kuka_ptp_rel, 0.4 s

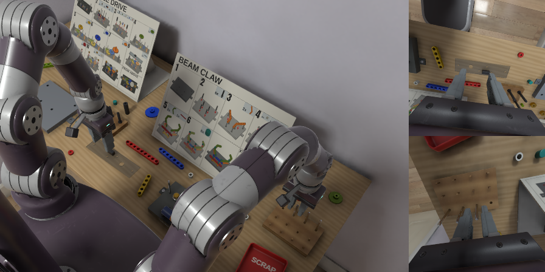R joints 7 38 33 73 0 36 -6, 504 -241 67, 0 0 -100, 1 100 0, 22. L joints 26 4 37 122 0 18 -26, 289 298 132, -1 0 -100, 0 100 0, 45. Torso joints 646. Base. Camera -68 -377 1029, 49 40 -78, 64 -77 0

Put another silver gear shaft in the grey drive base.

R: PTP_REL {A1 0.06, A2 0.19, A3 -0.11, A4 -0.17, A5 -0.03, A6 0.20, A7 -0.04}
R: GRIP(0.0)
